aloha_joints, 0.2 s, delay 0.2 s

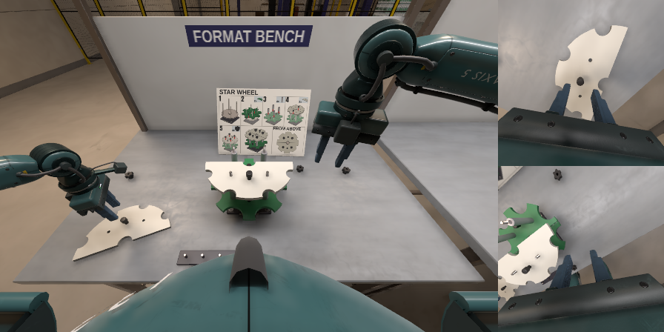R joints 107 49 -89 117 -76 97 89, 392 -183 287, 4 -1 -100, -35 -94 -1, 34. L joints 107 81 -125 110 -94 72 -38, 373 411 93, 0 -1 -100, -92 -39 0, 40. Torso joints 414. Base. Head 0 45. Camera 111 0 544, 71 0 -71, 0 -100 0
[1.865, 1.420, -2.183, 1.926, -1.636, 1.249, -0.664, 0.36, 1.870, 0.860, -1.561, 2.041, -1.328, 1.686, 1.553, 0.31, 0.414, 0.000, 0.000, 0.000, -0.001, 0.785]

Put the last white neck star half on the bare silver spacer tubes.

[1.761, 1.409, -2.123, 1.907, -1.662, 1.211, -0.675, 0.36, 1.875, 1.219, -1.486, 2.106, -1.351, 1.750, 0.716, 0.31, 0.414, 0.000, 0.000, 0.000, -0.001, 0.782]
